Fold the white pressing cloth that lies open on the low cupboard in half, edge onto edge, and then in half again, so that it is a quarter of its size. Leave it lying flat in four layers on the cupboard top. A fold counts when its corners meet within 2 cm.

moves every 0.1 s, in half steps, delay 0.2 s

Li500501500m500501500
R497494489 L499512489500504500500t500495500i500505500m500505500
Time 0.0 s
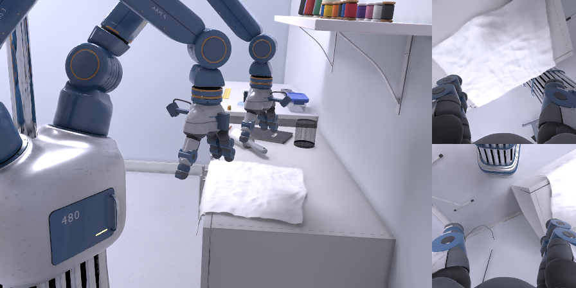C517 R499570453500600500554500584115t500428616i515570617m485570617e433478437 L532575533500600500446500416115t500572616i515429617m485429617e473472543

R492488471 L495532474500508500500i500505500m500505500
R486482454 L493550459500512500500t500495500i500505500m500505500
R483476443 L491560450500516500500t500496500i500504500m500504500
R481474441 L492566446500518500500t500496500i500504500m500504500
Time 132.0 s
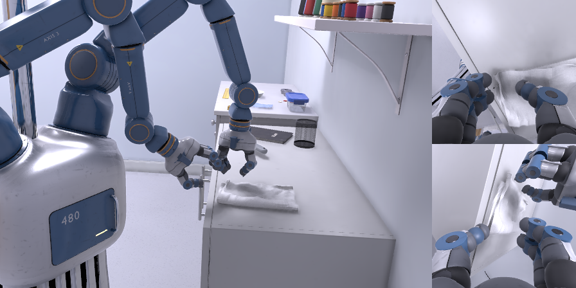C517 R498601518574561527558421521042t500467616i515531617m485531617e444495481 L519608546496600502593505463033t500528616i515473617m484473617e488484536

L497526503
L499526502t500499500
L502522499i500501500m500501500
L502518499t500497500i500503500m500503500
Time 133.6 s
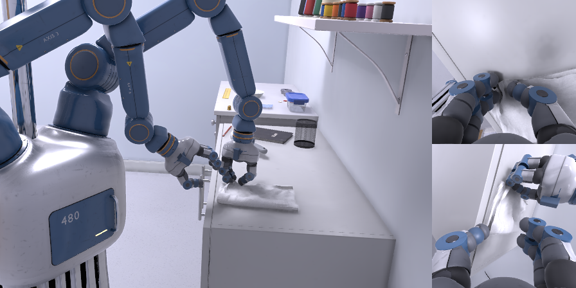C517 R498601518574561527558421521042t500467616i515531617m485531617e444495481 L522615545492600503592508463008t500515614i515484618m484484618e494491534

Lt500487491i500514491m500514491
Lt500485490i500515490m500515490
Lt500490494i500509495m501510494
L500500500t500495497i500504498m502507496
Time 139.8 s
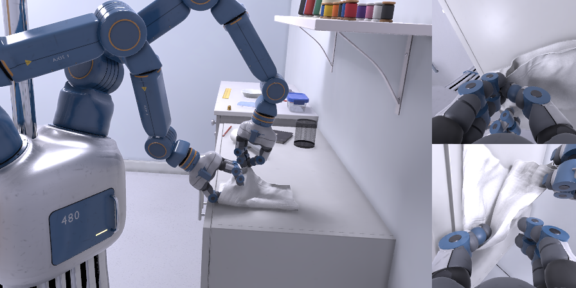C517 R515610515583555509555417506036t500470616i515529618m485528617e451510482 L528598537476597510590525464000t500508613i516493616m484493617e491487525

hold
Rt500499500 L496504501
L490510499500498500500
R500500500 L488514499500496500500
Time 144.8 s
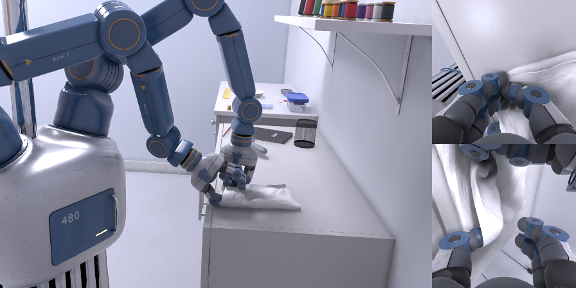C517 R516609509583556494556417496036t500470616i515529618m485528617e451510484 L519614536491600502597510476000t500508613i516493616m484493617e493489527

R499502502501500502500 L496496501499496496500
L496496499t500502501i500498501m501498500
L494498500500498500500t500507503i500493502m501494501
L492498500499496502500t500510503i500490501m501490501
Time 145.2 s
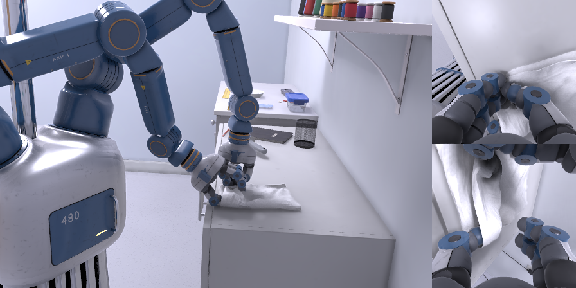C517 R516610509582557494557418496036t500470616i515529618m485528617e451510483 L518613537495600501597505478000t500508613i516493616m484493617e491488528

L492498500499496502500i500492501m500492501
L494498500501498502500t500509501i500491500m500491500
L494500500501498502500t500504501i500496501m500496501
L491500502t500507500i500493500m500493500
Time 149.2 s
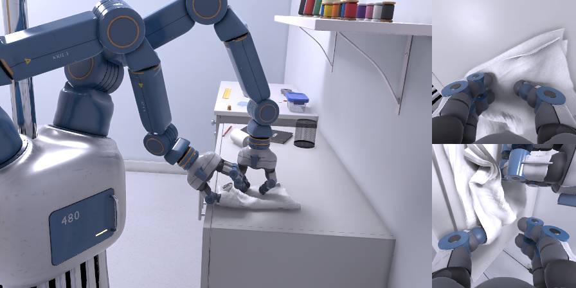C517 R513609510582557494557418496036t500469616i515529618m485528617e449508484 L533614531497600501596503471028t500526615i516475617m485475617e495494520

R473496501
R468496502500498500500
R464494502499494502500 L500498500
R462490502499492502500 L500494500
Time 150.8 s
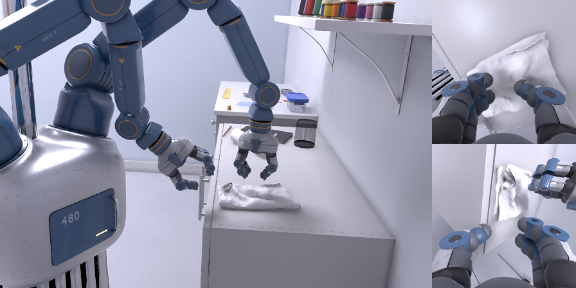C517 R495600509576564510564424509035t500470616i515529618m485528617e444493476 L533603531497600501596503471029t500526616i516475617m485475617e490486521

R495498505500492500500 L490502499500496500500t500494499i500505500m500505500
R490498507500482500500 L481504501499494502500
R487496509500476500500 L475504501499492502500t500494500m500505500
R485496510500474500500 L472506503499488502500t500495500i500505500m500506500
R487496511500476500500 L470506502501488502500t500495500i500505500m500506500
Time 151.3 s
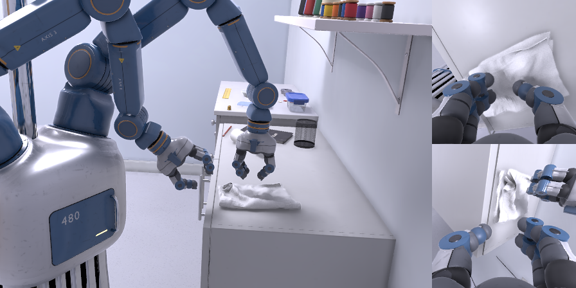C517 R493600510574565517563424515035t500470616i515529618m485528617e445492473 L530604531496600501596504474021t500522616i516478617m485478618e489485522

R487496511500478500500 L468506502501488502500t500495500i500505500m500506500
R488496507500482500500 L471506500501488502500t500495500i500505500m500506500
R492498506500486500500 L473508501501488504500t500495500i500506501m500507502
L477514502500492506500t500495500i500507503m500507502e506510485
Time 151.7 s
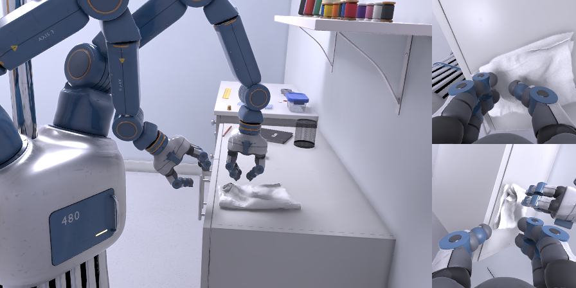C517 R490599512570565530559424526035t500470616i515529618m485528617e445491468 L523605531494600501598506483011t500517616i516483618m485484618e488484521

L485518502502494509500t500495500i500507501m500508500e514518479
L492522500501496513500t500494500i500508499e520528481
L498526501500498515500t500494500i500508497m500506498e523534486
L499526502501500513500t500494499m500504498e522534489
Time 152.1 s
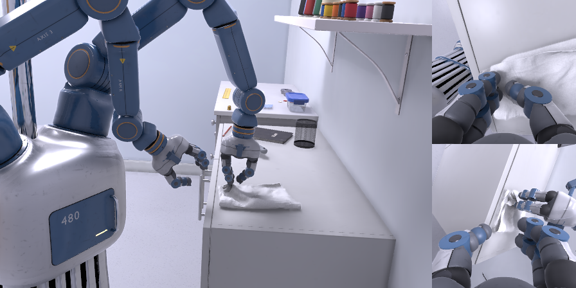C517 R490599512569565533558424528035t500470616i515529618m485528617e446491467 L519609531488599501599512489001t500512616i516487622m485489621e491488517

R498498501 L500522500502500509500t500498500i500498501m500498501e517528492
L498514499501500504500t500508500i500493499m500495499
L496508501t500504499i499498500m500496500
L494504500501500498500t500510499i499491497m501490497
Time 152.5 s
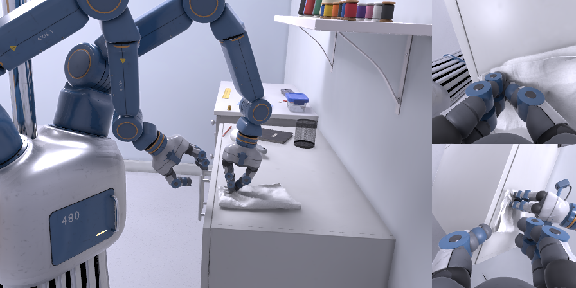C517 R489599513569565533558424528035t500470616i515529618m485528617e445491467 L519614531480598502597520490000t500508617i516492619m484493619e494494516

L494504500499500496500t500506500i499494499m501492499
L494502500499500496500t500512500i500487498m501486497
L494502500499500496500t500509501i500490499m500490498
L494502500500502494500t500514500i500486498m500491500
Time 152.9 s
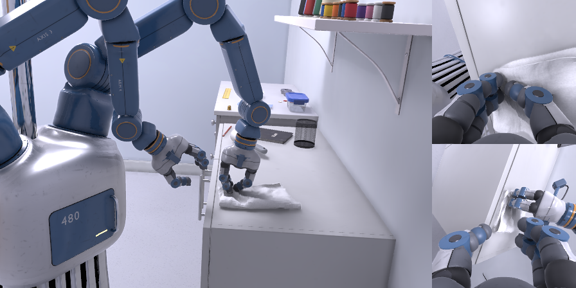C517 R489599513569565533558424528035t500470616i515529618m485528617e445491467 L518615532482598502598518490003t500513614i515488617m485487617e494493516

L494502500500502494500t500513501i500492501m500496502
L496502501499500496500t500515501m500497502
L496502501499500496500t500515501i500497502m500496501
L496502501499500496500
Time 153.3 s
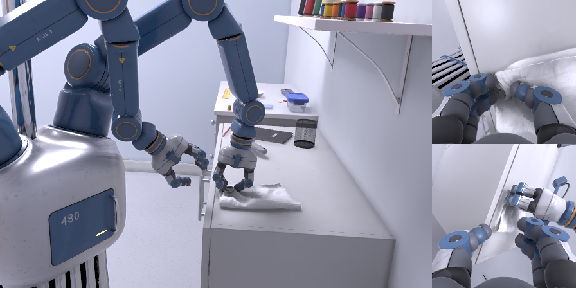C517 R489599513569565533558424528035t500470616i515529618m485528617e445491467 L517615532485599502598515489023t500523613i515477616m485478616e493491518

L494502500499500496500t500511501m499500500
L494504500499500496500t500502502i500497500m500496500
L496504501499500496500i500495500m500494500
L496500501499500496500t500499503i500495500
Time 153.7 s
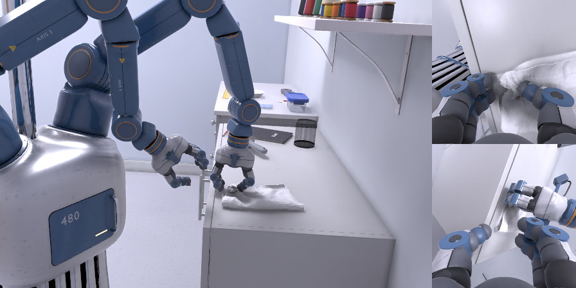C517 R489599513569565533558424528035t500470616i515529618m485528617e445491467 L515614532489599501599511489035t500533613i515475617m485476617e492490519

L494496500
L494486500501500498500t500500502
L496474501501500496500
L498464499
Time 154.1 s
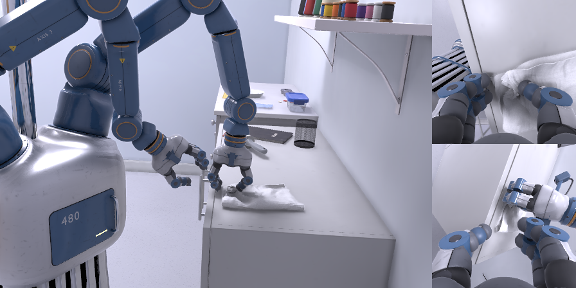C517 R489599513569565533558424528035t500470616i515529618m485528617e445491467 L515614532492600501599508490039t500532616i515470617m485470617e491487520

L498462499t500500499
L500470500498500499500
L500478500
R500500500 L499488502
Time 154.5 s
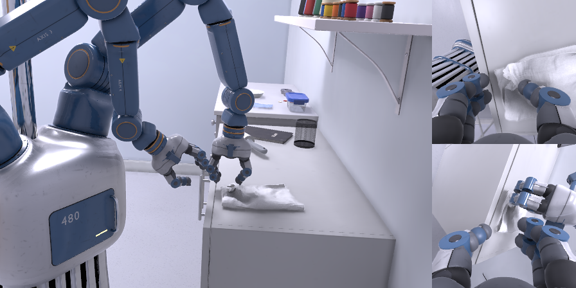C517 R489599513569565533558424528035t500470616i515529618m485528617e445491467 L514606532494600501599506490040t500532616i515470617m485470617e486482520

hold
hold
hold
R497492481496490505500t500497500i500502500m500503500 L506500479501502498500
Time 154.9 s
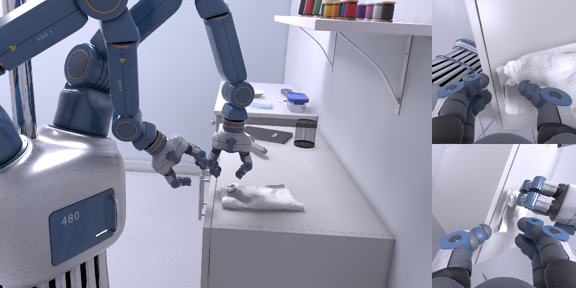C517 R490599512569565533558424528035t500470616i515529618m485528617e445491467 L514604532494600500599506490040t500532616i515470617m485470617e485481520

R495486459491482510500t500492500i500508500m500508500 L512500456501504498500
R494482440488476513500t500486500i500513500m500513500 L517498440501504498500
R492480433487474517500t500483500i500517500m500517500 L518500436501504498500e496508447
R492480433485472517500t500481500i500519500m500519500 L520502437499504498500e495510443
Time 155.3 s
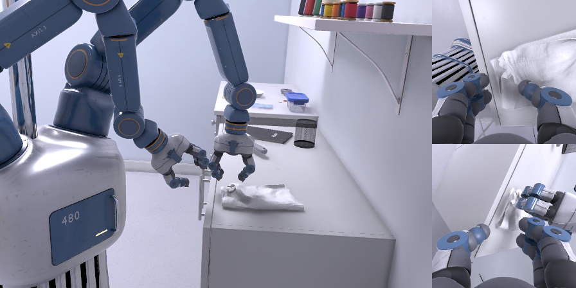C517 R489596505561571537559429539047t500464616i515534618m485534618e443486458 L517604524495600501599505487040t500532616i515470617m485470617e484481515

R492480433485472517500t500480500i500521500m500520500 L519502439499504498500e495514445
R492480433484472518500t500480499i500521499m500519499 L515510448501504498500
R492478433484472518500t500481499i500520499m500521499 L511518461
R491480435485474517500t500488500i500513500m500514500 L506526479
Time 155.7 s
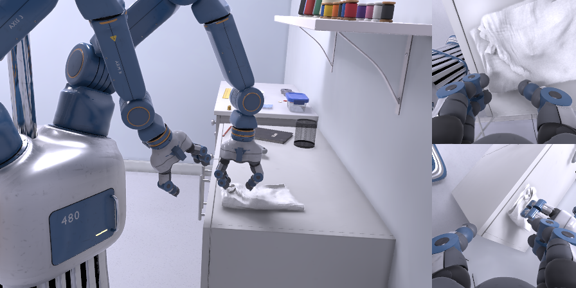C517 R487592490542582539557443559090t500442617i515556618m485555618e437480441 L521605511497600501599503484040t500532616i515470617m485470617e484485503

R491482442487474515500i500508500m500508500 L502534492
R493486452490480512500t500496499i500504499m500504499 L500532500
R495490465493486510500 L499526502
R496494484496492505500 L499516502
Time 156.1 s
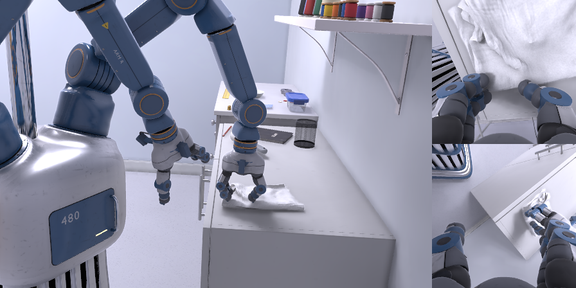C517 R485588477526589537550455574115t500430616i515570618m485569618e431480428 L522612508497600501599503484040t500532616i515470617m485470617e487490500

R499498496t500499500m500501500
L498490499
L498476499
L499466502498502499500
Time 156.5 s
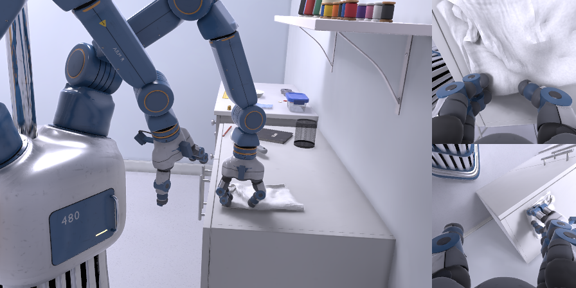C517 R485587474523591536548457577115t500428615i515570617m485571617e431480425 L522613508497600501599503484040t500532616i515470617m485470617e488491500

L503462505499504498500i500499500m500499500
L509466511501510498500
L514474516500518500500
L524482525500526500500
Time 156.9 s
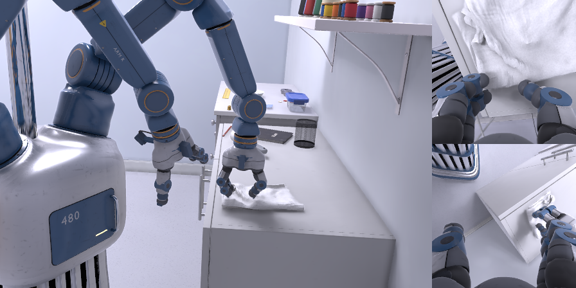C517 R485587474523590536548457577115t500428616i515571617m485571617e431480426 L523606509498600500598502480040t500532616i515469617m485469617e484485502

L530488533500532500500
L533492536500536500500
L533494536499538498500
L533494536499538498500
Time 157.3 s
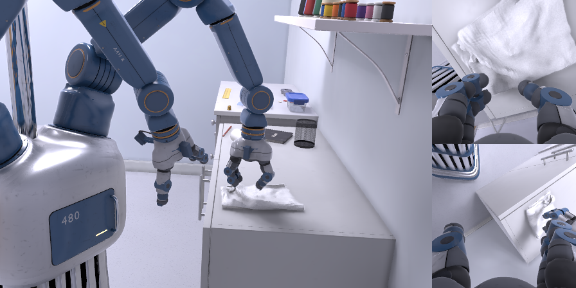C517 R485587474523590536548457577115t500428616i515571617m485571617e431480426 L529603516498600501591502458041t500532616i515469617m485469617e486485508

L533492536501536498500
L533492536500536500500
L533494536498538499500
L533494536499538498500
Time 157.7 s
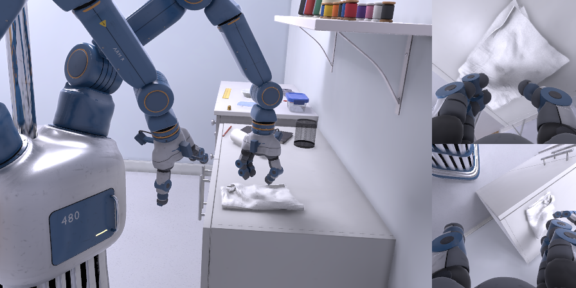C517 R485587474523590536548457577115t500428616i515571617m485571617e431480426 L536602524499600501575501434041t500532616i515469617m485469617e489487515

L533492538501536498500
L532492536500536500500
L530494533498534499500
L524496527499526498500
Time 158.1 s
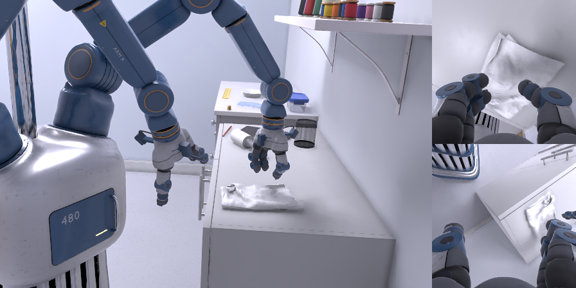C517 R485587474523590536548457577115t500428616i515571617m485571617e431480426 L544600532500600500553500415041t500532616i515469617m485469617e492489523

L515496519501518498500
L508496508500510500500
L502498501500504500500
L500500500
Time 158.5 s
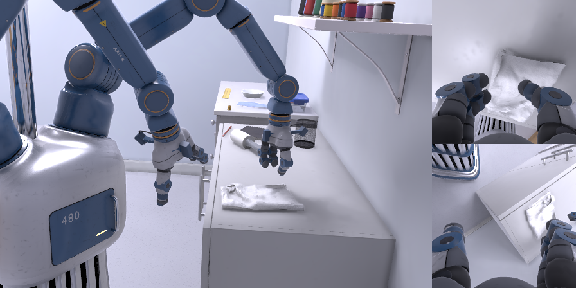C517 R485587474523590536548457577115t500428616i515571617m485571617e431480426 L547599536500600500539500408041t500532616i515469617m485469617e493490527

hold
L499500502t500498500i500502500m500502500
L501504502500502500500t500492500i500508500m500508500
L505508504502506501500t500489500i500512500m500511500
L509512505502508501500t500488500i500512500m500511500
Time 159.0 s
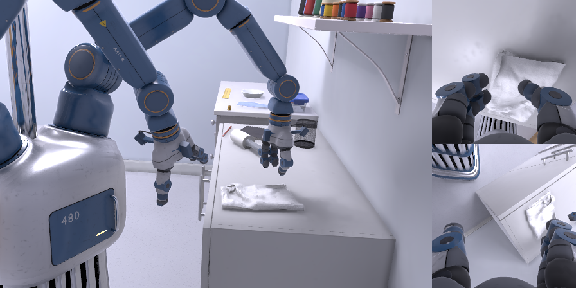C517 R485587474523590536548457577115t500428616i515571617m485571617e431480426 L548600536501600500539500408039t500532616i515470617m485469617e494491527

L509512507502510501500t500499500i500502500m500501500
L509512507502512501500t500496499i500503499m500504499
L509512507502512501500t500497500i500504500m500504500
L509514507504510501500t500498499i500502499m500502499
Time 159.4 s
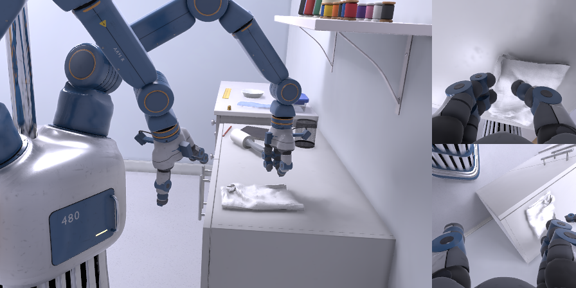C517 R485587474523590536548457577115t500428616i515571617m485571617e431480426 L549602538500600501532501405022t500523616i515479618m485478617e496494527

L509514507504510501500t500497499i500504499m500503499
L509514507502510501500t500499500i500501500m500501500
L507514506502510501500t500499500i500502500m500501500
L505516504502508501500t500497499i500503499m500503499
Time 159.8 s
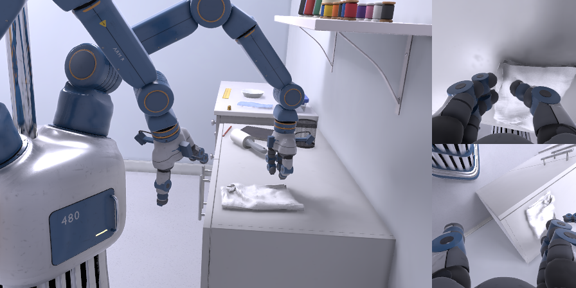C517 R485587474523590536548457577115t500428616i515571617m485571617e431480426 L552605539499600504524504403016t500520615i515482617m485481617e498497527

L503518503t500501500i500499500m500499500
L503522503499502498500t500499500i500501500m500501500
L502524501t500500501i500500501m500500501
L500522500t500501500i501500500m500499500
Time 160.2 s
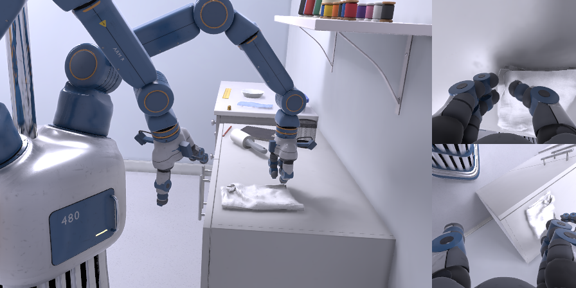C517 R485587474523590536548457577115t500428616i515571617m485571617e431480426 L553609540499600505520505402014t500519615i515483617m485482616e500501527

L499518502t500498499i500502499m500502499
L499510502502500501500t500497500i500503500m500504500
L499504502t500499500i500501500m500501500
L498500501504500501500t500498499i500502499m500502499
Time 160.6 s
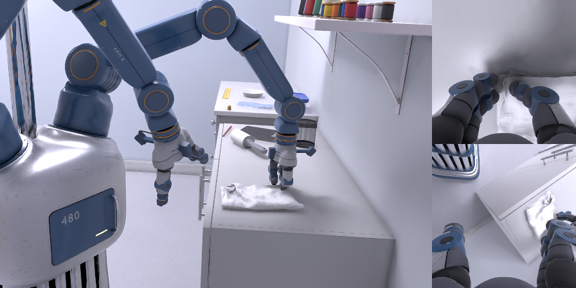C517 R485587474523590536548457577115t500428616i515571617m485571617e431480426 L553614540500600504519504402013t500518615i515483617m485482616e501504527

L498500501504500501500t500495498i500505498m500504498
L500500500504500501500
L499500502
L499500502502500501500
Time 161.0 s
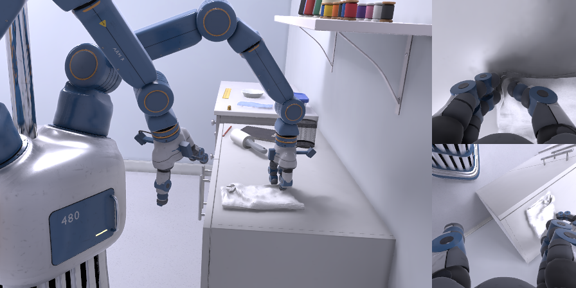C517 R485587474523590536548457577115t500428616i515571617m485571617e431480426 L553614540499600507519507402006t500515614i515487616m485485616e501504525

hold
Lm500501500
hold
hold
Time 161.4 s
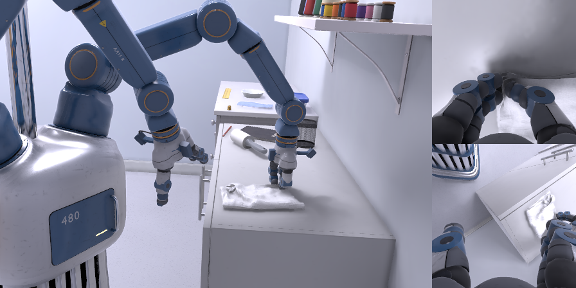C517 R485587474523590536548457577115t500428616i515571617m485571617e431480426 L553614540499600508519508402001t500512613i515489615m485488615e501504525

Lt500496497i500504498m500504498
Lt500492495i500507496m500507496
Lt500492495i500507496
hold
Lm500504498
hold
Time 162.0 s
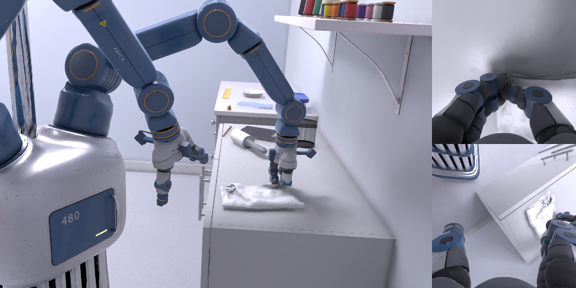C517 R485587474523590536548457577115t500428616i515571617m485571617e431480426 L553614540499600508519508402000t500507610i516494613m484492613e501504525

hold
Li499504498
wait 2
L500498500t500498499i499502499m500503499
L502496501i499501499m500502499
L504496501t500499500i499501500
L506496502m501501499
L506496500i499500500m501501500
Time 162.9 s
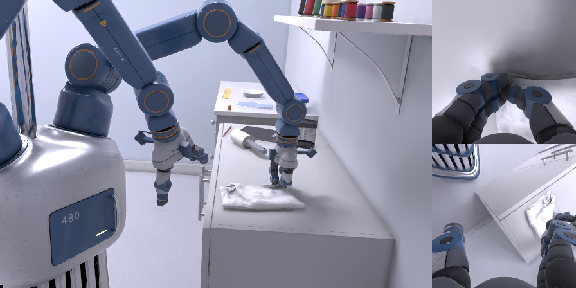C517 R485587474523590536548457577115t500428616i515571617m485571617e431480426 L553614540499600508519508402000t500507610i516494613m484492613e501504525

L506498500t500499500
L506498502
L504498501
hold
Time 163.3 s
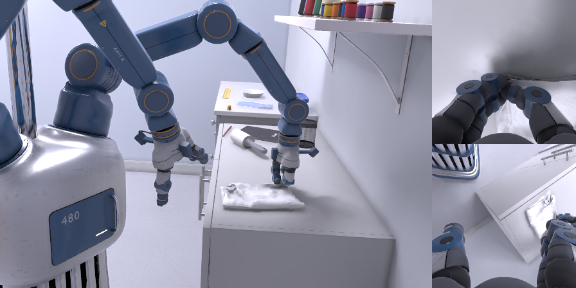C517 R485587474523590536548457577115t500428616i515571617m485571617e431480426 L555613540499600508519508402000t500507611i516494614m484492614e502505525

Li499501500
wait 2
L502500501i500502500
hold
L500502500t500503501i500498501m501498500
Lt500508503i499492502m501493502
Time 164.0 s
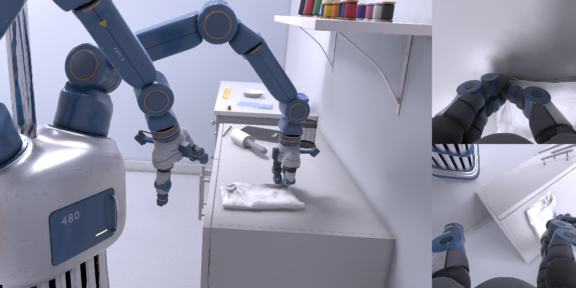C517 R485587474523590536548457577115t500428616i515571617m485571617e431480426 L556613540499600508519508402000t500507611i516494614m484492614e502505525

Lt500512505i499488503m501490504
Lt500511504
Li500492502m500494502
hold
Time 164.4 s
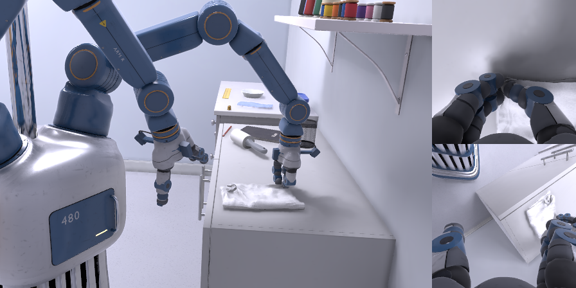C517 R485587474523590536548457577115t500428616i515571617m485571617e431480426 L556614540499600508519508402005t500515614i515487616m485486616e502506525

Lm500498500
hold
hold
L500500500
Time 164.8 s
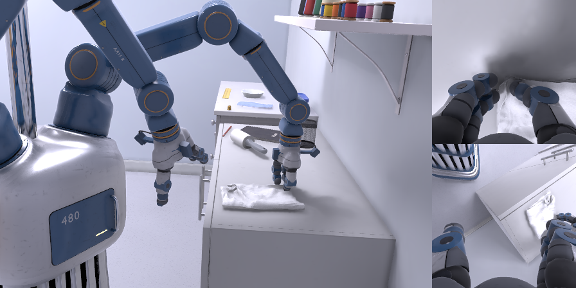C517 R485587474523590536548457577115t500428616i515571617m485571617e431480426 L556614540499600508519508402016t500520616i515481618m485482617e502506525

Lt500501500
hold
L500498500
L498494499t500504500i500497500m500497500
L497488497496500499500
L495482495492500498500t500503500
L492474492492500498500t500501500
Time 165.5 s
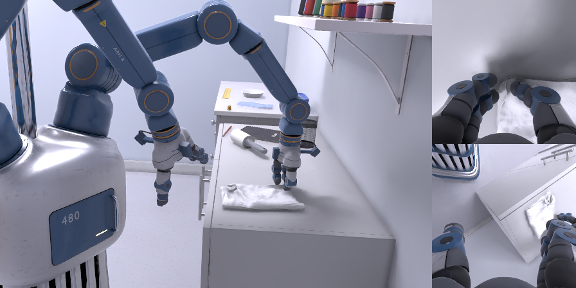C517 R485587474523590536548457577115t500428616i515571617m485571617e431480426 L555613540499600507519507402020t500522616i515480618m485480617e501504525

L490470491492498498500t500502500i500497500m500497500
L488470490492494498500t500504500i500496500m500495500
L486472490494492500500i500496500
L488478492498492501500
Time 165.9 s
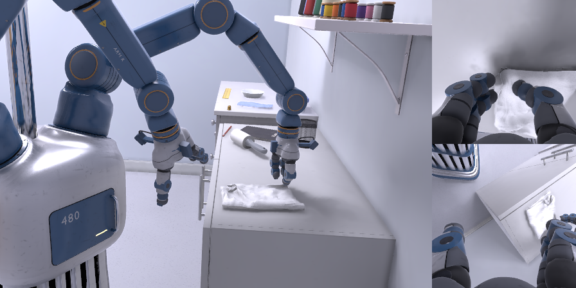C517 R485587474523590536548457577115t500428616i515571617m485571617e431480426 L553607538501600501521501402025t500525616i515477618m485478617e498498528

L491484495500494500500t500501500
hold
L498498499
hold
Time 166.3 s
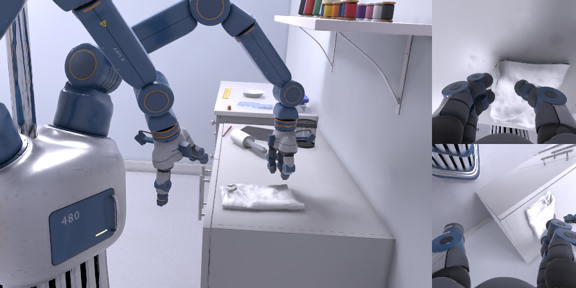C517 R485587474523590536548457577115t500428616i515571617m485571617e431480426 L552603537501600500525500403030t500527616i515475618m485475617e496495528

hold
L487482501500504500500t500506500i500494500m500494500
L477462502500510500500t500511500i500489500m500489500
R498498501 L473454501500512500500t500516500i500484500m500484500
L473456501500512500500t500516500i500484500m500484500
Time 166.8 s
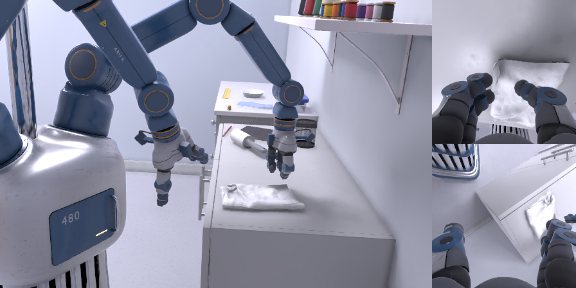C517 R485587474523590536548457577115t500428616i515571617m485571617e431480426 L550601537501600500523500403034t500529616i515473618m485472617e494491528

L479464500500510500500e475468514
L483474501500508500500
L490486499
hold
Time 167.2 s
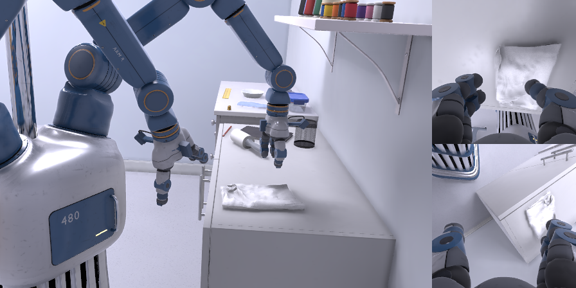C517 R485587474523590536548457577115t500428616i515571617m485571617e431480426 L545592537501600500515500401065t500545616i515457618m485457617e488483531

hold
Li500499500
L496498501t500503500i500497500m500497500
L475496501500502500500t500508500i500491500m500491500
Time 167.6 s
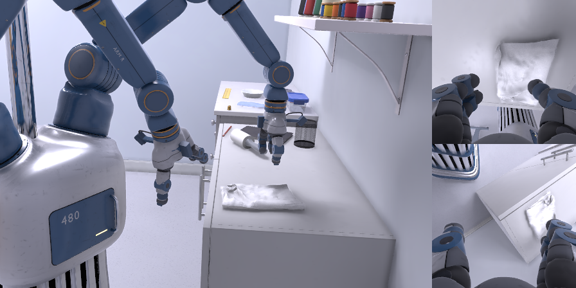C517 R485587474523590536548457577115t500428616i515571617m485571617e431480426 L544591537501600500514500401069t500547616i515455618m485455617e488483531

L453492504t500513500i500486500m500486500
L436490505500504500500t500516500i500483500m500484500
L426488504500504500500t500517500i500481500m500481500
L422488503500504500500t500514500m500487500
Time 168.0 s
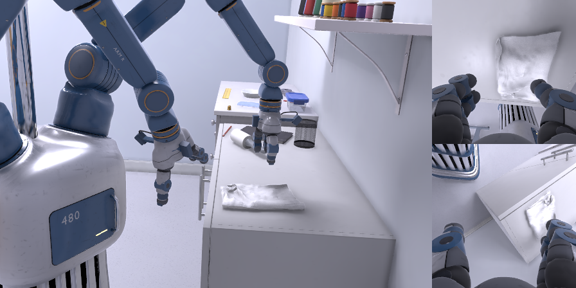C517 R485587474523590536548457577115t500428616i515571617m485571617e431480426 L537590537501600500513500401086t500555616i515446618m485446618e482478532

L420488503499504502500i500492499m500491499
L424490504499504502500t500504499
L432492504500504500500
L445492503502504501500
